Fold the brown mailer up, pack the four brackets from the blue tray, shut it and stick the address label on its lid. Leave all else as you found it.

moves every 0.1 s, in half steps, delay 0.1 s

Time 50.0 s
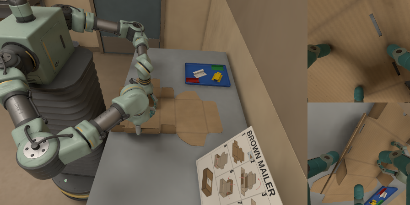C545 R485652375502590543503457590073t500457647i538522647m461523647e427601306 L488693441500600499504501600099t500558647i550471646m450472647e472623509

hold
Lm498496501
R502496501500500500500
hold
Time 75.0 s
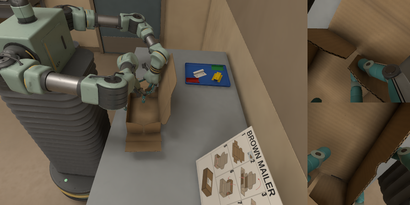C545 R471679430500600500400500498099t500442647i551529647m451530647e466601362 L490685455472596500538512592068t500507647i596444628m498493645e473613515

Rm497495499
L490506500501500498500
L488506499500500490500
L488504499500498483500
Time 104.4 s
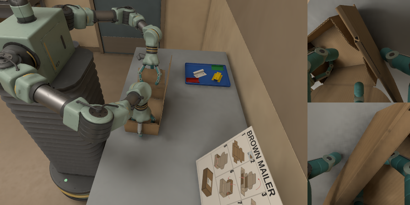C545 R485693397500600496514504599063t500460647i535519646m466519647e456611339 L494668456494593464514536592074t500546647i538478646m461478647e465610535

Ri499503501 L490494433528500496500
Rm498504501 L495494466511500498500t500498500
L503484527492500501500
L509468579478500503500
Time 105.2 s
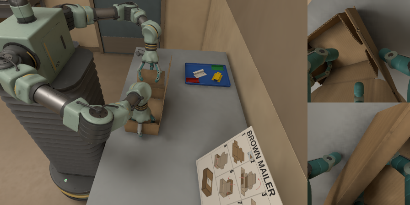C545 R485693396500600496514504599063t500460647i534520646m466520646e456611339 L495659463495593463514537592073t500544647i538478646m461478647e458605546

L509414579480500503500t500501500
L505448541
hold
Lt500501500
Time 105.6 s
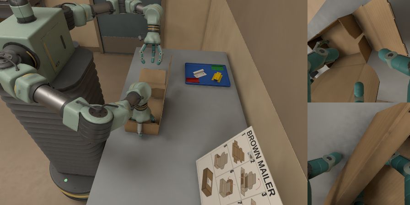C545 R485693396500600496514504599063t500460647i534520646m466520646e456611339 L496646475493588453513547587073t500544647i538478646m461478647e452601554

Ri500502502
Rm498504502
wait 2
Rm497505501 L498500499
Ri500503501
hold
L501500498
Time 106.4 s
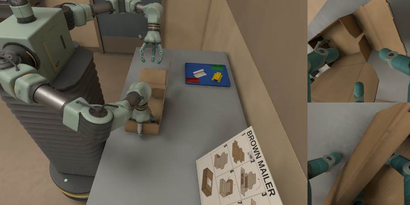C545 R485693396500600496514504599063t500460647i534520647m466520647e456611339 L496646475493588453513547587073t500545647i538478646m461478647e452601554

hold
hold
L498498499
L501506523t500503500i503498501m498498500
Ri500503501m497505501 L505520568
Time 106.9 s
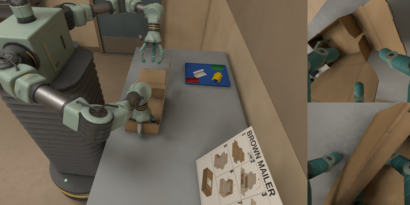C545 R485693396500600496514504599063t500460647i534520647m466520647e456611339 L497647476493588453513547587075t500545647i539477646m460478647e452601554

L509536603499500502500
L509548613497500500500
L508560600
L508572583497500500500
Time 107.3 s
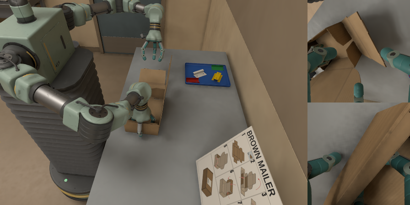C545 R485693396500600496514504599063t500460647i534520647m466520647e456611339 L498654492493587452513549586079t500548647i541476647m459476647e444603560

L508582563
L507592545497500500500
L502602521496500499500
L498610496490500500500
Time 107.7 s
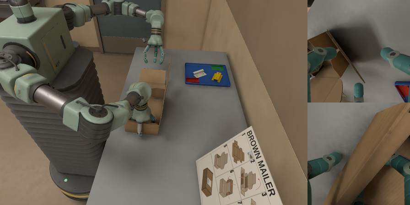C545 R485693396500600496514504599064t500460647i534520647m466520647e456611339 L500668501492586450513550585079t500548647i541476647m459476647e442609562

L493596462487500501500
Ri501502501 L490568436486500502500
L488530419e519526477
L487500416
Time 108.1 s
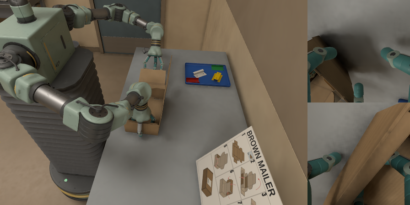C545 R485693396500600496514504599063t500460647i535520646m466520646e456611339 L498681493491583444512556582079t500548647i541476647m459476647e443617559

L486476418503500500500
Rm496506501 L488460419508500499500
L488450422510500497500
L489448427508500499500
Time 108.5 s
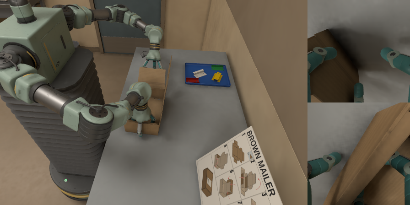C545 R485693396500600496514504599064t500460647i534520646m466520646e456611339 L496677480492584447513554583079t500548647i541476647m459476647e447615555

Ri501503501 L488450432508500499500
L490458433
L490468433506500499500m499499500
L489478434506500499500
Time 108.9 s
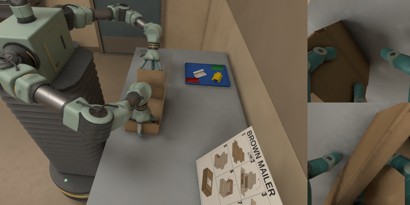C545 R485693396500600496514504599064t500460647i535520646m466520646e456611339 L495670470492586450513551585079t500548647i541476647m459477647e452613551

L491484438508500499500
L490486446510500497500
L492486444517500497500
L491490438525500496500
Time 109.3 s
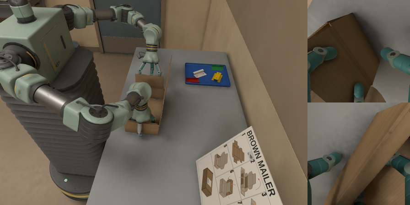C545 R485693396500600496514504599064t500460647i535520646m466520646e456611339 L494668461493589455513546588079t500548647i541477647m458477647e458612545

Ri501502502m496505502 L489500430535500496500m500498500
R497512498497500500500 L487512426544500495500i500498499m500497500
L488528432548500493500i501497499m500496500
Rm496506502 L492542444548500493500
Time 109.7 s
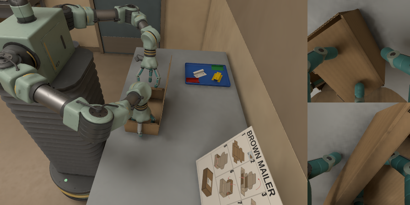C545 R485693396500600496514504599064t500460647i534520646m466520647e456611339 L492669451496597474514526596079t500548647i541477646m459478646e468607531

L494552461542500494500i501499500m499496500
L496558475536500494500
L497560488528500496500
L498560493
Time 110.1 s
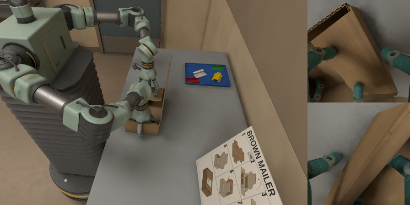C545 R485693396500600496514504599064t500460647i535521647m466521647e456611339 L491678446499600495515505599081t500548647i542476646m458474646e474607515

L498550499511500498500i499501501m500501501
Rm495504501 L499532502m500502500
Ri501501501
hold
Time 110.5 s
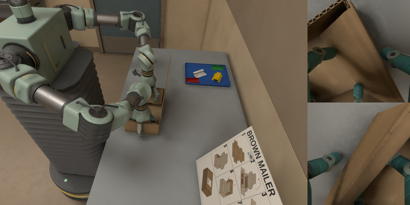C545 R485693396500600496514504599064t500460647i534521647m466521647e456611339 L491684446500600500515500599081t500548647i542475647m458475646e475610512

hold
hold
Ri501500501 L500510503t500495500i496503500m504503500e499504502
L501520506e500508497
Re506500512 L500526507t500495500i496503500m504503500
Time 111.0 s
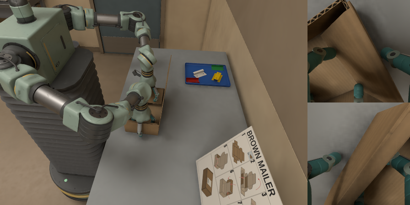C545 R485693396500600496514504599064t500460647i534521647m466520647e456611339 L491685446500600500515500599077t500545647i541476647m459476646e475610512

Rm495504501 L500526507t500501500i496503500m504503500
L500522507t500501500i496503500m504502500
L501518506i496503500m504502500
Rm495504502 L501514506i496503500m504503500
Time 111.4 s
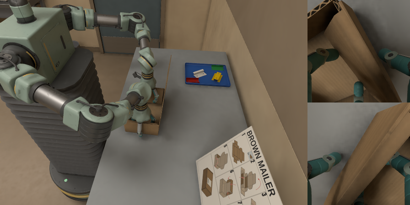C545 R485693396500600496514504599064t500460647i534520646m466520646e457610339 L491689447500600500515500599070t500544647i537478647m463479646e474612512

L501512506i495503500m504503500
L501508506i495503500m504503500
L499506504i495503500m504503500
L499504504i495504500m504503500
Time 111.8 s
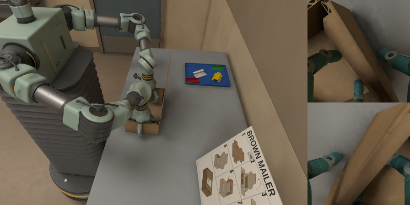C545 R485693396500600496514504599064t500460647i534520646m466520647e457610339 L492691448500600500515500599064t500544647i532480647m467481647e474613513

L499504504i495504499m504503500
L499502504i495504499m504503500
Li495504499m504503500
Ri501500502 L499500504m504503500
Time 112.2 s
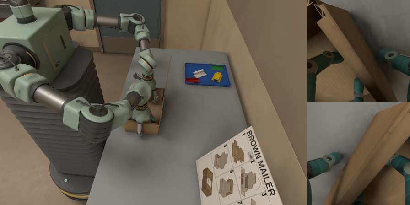C545 R485693396500600496514504599064t500460647i535520646m466520647e457610339 L492692448500600500515500599058t500544647i528483647m471483647e474614513

L499500504497500500500i496503500m505503500
L501500506i496503500m505503500
Rm494504501 Li496503500m505503500
L499498504497500500500i495504500m505504500
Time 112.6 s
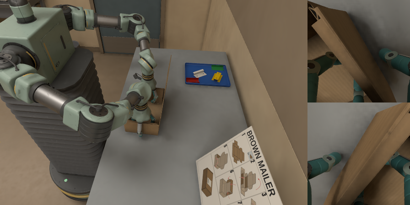C545 R485693396500600496514504599063t500460647i534520647m466520647e457610339 L492692449500600499515501599052t500544647i525485647m475485647e473614514

Ri502500501 L499498504i495504500m506504500
L499498504497500500500i495504499m506504499
L501500506i494505499m507505499
L501500506497500500500i494505499m507505499
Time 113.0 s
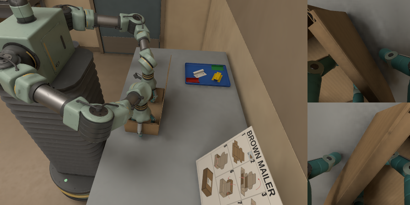C545 R485693396499600496514504599064t500460647i534520647m465520647e457610339 L492692449499600498515502599047t500544647i521486648m479487648e473614515

L500500507i494505499m507505499
L500500507497500500500i493505499m508506498
Li493506498m508507498
L500502507i492507498m508507498
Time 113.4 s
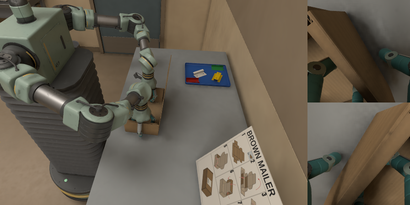C545 R485693396500600496514504599064t500460647i534520647m465520647e457610339 L492692449499600496515504599044t500544647i519487649m482487649e472615517

L498502509497500500500i492507498m508507498
Lm508507498
Rm495503501 L500502510497500500500i492507498m508508498
Li492507498m509508497
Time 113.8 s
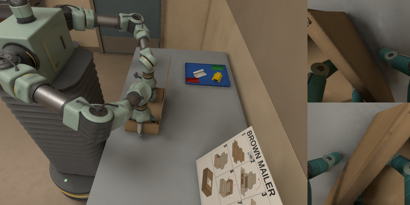C545 R485693396500600497514504599064t500460647i534520647m465520647e457610339 L492692449499600494515506599039t500544647i516488649m485488649e472615518

Ri503499501 L500504510497500500500i491508498m510509497
Li491508497m510509497
Li490509497
Ri503498501m495502502 Lt500494499i487511493m513511492
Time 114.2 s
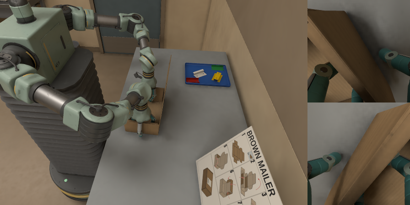C545 R485693396500600497514503599065t500460647i534521646m465521646e457610339 L492692449499600492515508599034t500544647i512489650m489490650e471615519

Rm495501502 Lt500479495i473519480m527519479
R495512496i503497501m495499502 Lt500468489i464524464m537525463
L500500507t500471488i464524461m536524460
Ri503497501m495497501 Lt500472488i463522462m538523461
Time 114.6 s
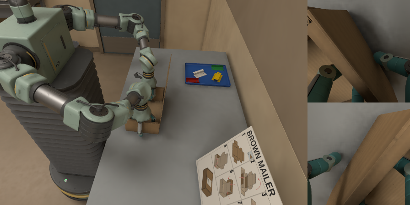C545 R485693397500600497514503599065t500460647i535521646m465523647e457610339 L492693451499600493515508599011t500531644i505499645m495500645e471616520

Rm495497501 Li463516465m538516464
hold
Lt500478490i462514465m539514464
Rm496498501 Li461514464m539514463
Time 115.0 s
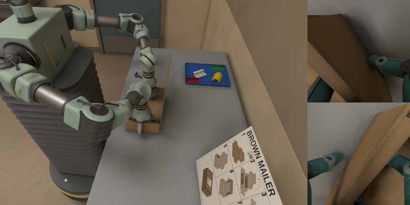C545 R485693397500600496514504599064t500460647i534519646m465521647e457610339 L492693451499600493515508599012t500526643i505506644m496507645e471616520

Ri503500501 Lt500477489i461514463m540514462
Lt500476488i460514462m540514461
Rm497498501 Li459514461
Ri503501502 Lt500475488m540514460
Li459514460
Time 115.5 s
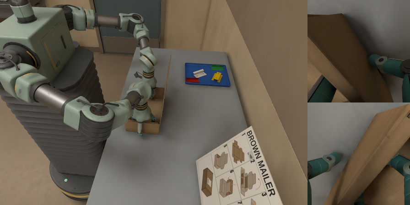C545 R485693397500600496514504599064t500460647i534519647m464521647e457610339 L492693451499600492515508599012t500526644i505507646m496507645e471616520

Rm497497501
Rm498497500 Lt500487495i476509483m523509483
Ri504502501 Lt500500499i499500500m501500500
Lt500501500i501499500m499499500
Rm499496500 Lt500502499i502499499m498499499
Lt500502500i502498499m498498499
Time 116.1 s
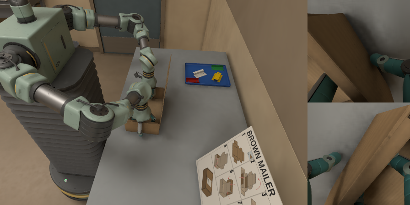C545 R485693397500600496514504599064t500460647i534519646m464521646e457610339 L492693451499600493515508599016t500529644i507506647m493506647e471615519

Lt500508501i508492500m492492500
Lt500520502i522483501m478483501
Ri504502502m500496501 Lt500521502i527478501m473478501
Lt500513501i520483500m480482500
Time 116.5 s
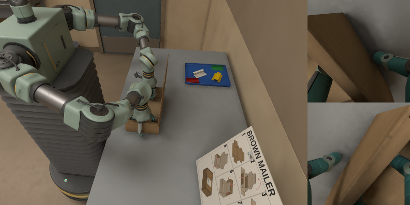C545 R485693397500600496514504599064t500460647i534519646m464520646e457610339 L492693451499600493515507599040t500544646i520495647m480495647e471615519

Lt500502500i510490500
Lt500497500
Lt500495500i501498500m499498500
Rm501496500 Lt500494500
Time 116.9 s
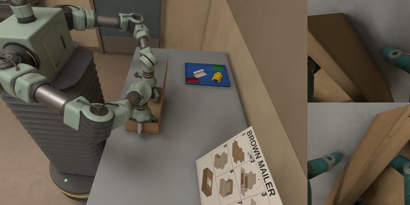C545 R485693397500600496513504599064t500460647i534519647m464520647e457610339 L492693451499600493515507599069t500549646i534481647m466481646e471615519

Ri504503501 Lt500493500
Lt500493500
hold
Ri504503502
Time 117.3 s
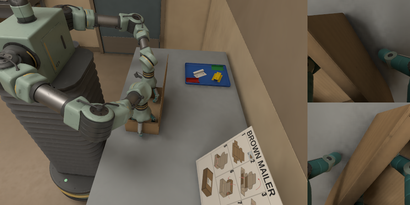C545 R486693397500600496513504599064t500460647i535520646m465520647e457610339 L492693451499600493515507599064t500541647i534481647m466480646e471615519

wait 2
Rm501496501
Ri504503502
hold
Rm501497500 L500494503503500500500
L500486510507498500500
Rm502497500 L499472514510498500500
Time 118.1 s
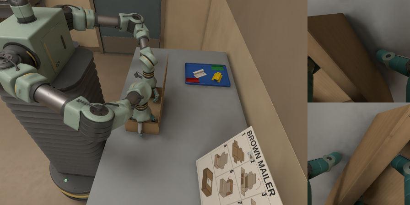C545 R486693397500600496513504599064t500460647i535520647m465520647e457610339 L492692451499600494515506599063t500540647i534481647m466480646e472615519

L500458517511498498500
Ri503504502 L499440514510498497500
L501420508
L499410504
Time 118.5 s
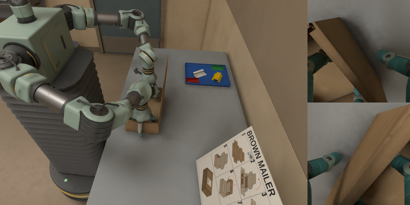C545 R486693397500600496514504599064t500460647i535520647m465520647e457610339 L492684454500600499514501599063t500540647i534481647m466480646e473608520

L499408504502500501500
L500424510
L503444520
L505466526
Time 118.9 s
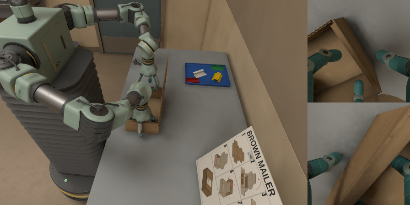C545 R485693397500600496514504599064t500460647i534520647m465520647e457610339 L493671455500600500514500599063t500540647i534481647m466480646e473600522

Ri504503501 L507480528
L506494522
Rm502498499 L503510512
L501522506
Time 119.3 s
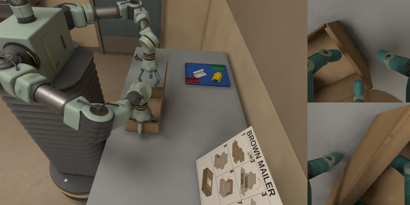C545 R486693397500600496514504599064t500460647i535520646m465519647e457610339 L494669459500600500514500599063t500540647i534481647m466480646e471599525

L499528502
Ri503503502 L497528500
L498526499
Rm501499501 L497524500
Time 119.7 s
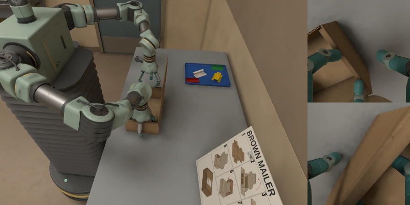C545 R485693397499600496514504599063t500460647i534521646m466519646e457610339 L494673459500600499514501599063t500540647i535481646m466481646e471601525

L497524500i500499501
Ri505502502
Rm501500501 Li500498502m500498502
hold
Ri505502502 Li499497502m499498502
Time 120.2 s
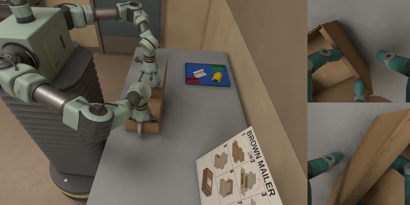C545 R485693397500600496514504599062t500460647i534521646m467518647e457610340 L494673459500600498514502599063t500540647i535481645m466481646e471602525

Rm500501501 L498520503m499497502
Ri505501502 L498514503i499497502
R495508496 L498506503i499496503
R496478499m499502500 L498496503m498497502
R496446499i505501502 L496488502
R496412502 L496478499
R496392502i498499499 L493468500
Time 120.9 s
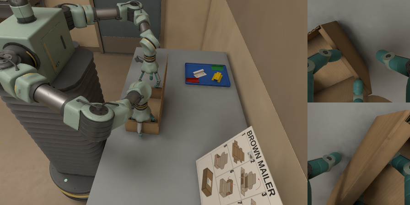C545 R485689396499600495514505599066t500460647i538521648m466520647e457606339 L494672460499600499514501599065t500540647i535479648m465479648e471600525

R494394501i496499498 L490462500i500501499m500501499
R496402499500498500500 L487462501501502498500i500502498
R490416493502482501500 L484468498500516500500
R483430483503462500500 L480472493500536500500
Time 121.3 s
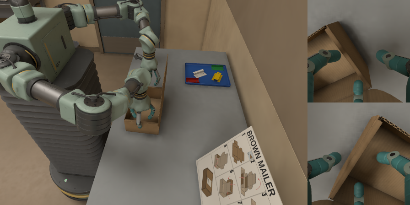C545 R485673397500600495513505599064t500460647i535520647m466520647e457596337 L493667460500600500514500599064t500540647i534479647m465479647e471597526

R468442469506430502500 L471476489500566500500m500501500
R460454460509410502500 L465480484500586500500e504464488
R465468467509426502500 L468486486500572500500e504470488
R478484479504456501500 Le503486492
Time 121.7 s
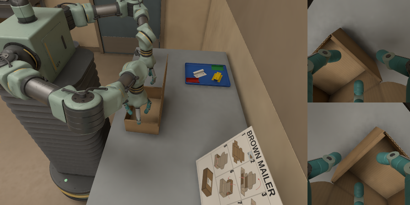C545 R481664392500600498476502597064t500460647i534520646m466520647e451589329 L489663458500600500548500588064t500540647i534480646m465480647e471592525

L492496497500516500500
R497498500
L499500502
hold
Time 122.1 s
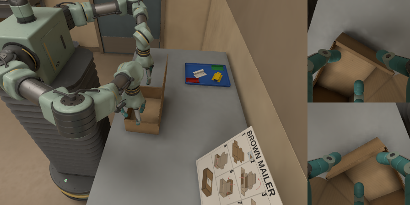C545 R479663390500600500464500593064t500460647i534520646m466520647e451588328 L487663457500600500558500581064t500540647i534480646m465480647e471591525

hold
hold
R497496500 L494496501
hold
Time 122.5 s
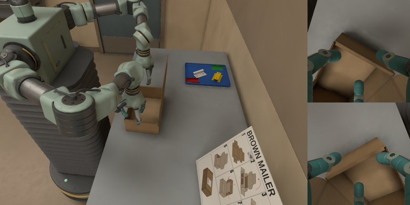C545 R479663391500600500464500593064t500460647i534520646m466520647e451588328 L487663457500600500558500581064t500540647i534480646m465480647e471591525

hold
hold
hold
B499502496
B498505488
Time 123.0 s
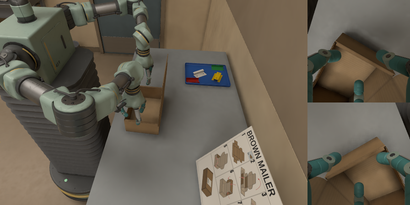C545 R479663390500600500465500594064t500460647i534520646m466520647e450588328 L487663457500600500558500581064t500540647i534480646m465480647e472591525

B496510479
B494514471
B493518463
B492521455
